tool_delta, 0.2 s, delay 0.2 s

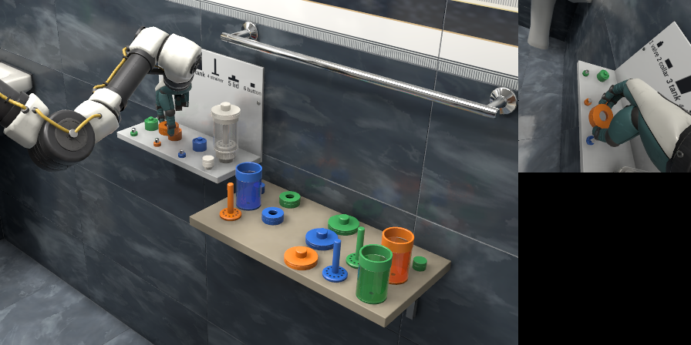R -197 633 1446, 0 100 1, -30 -1 95, 38, tips 15 19 124, 24 72 125, 6 73 125, -10 43 56, -22 42 51. Base. Camera 760, 1 46 89, 100 -2 0

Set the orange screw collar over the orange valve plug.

R474568517500499485485t501515497i499492498m500492498r500500500l500500500 B500500500
